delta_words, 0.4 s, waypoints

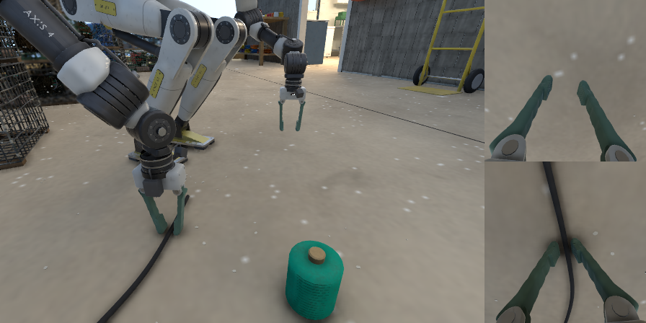R -178 388 436, 0 100 0, 99 0 -12, 23. L 198 316 962, 0 100 0, -100 0 9, 50. Camera 402, -1 44 90, 100 1 0

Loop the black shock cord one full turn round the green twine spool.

R down 1 close 23 L right 0
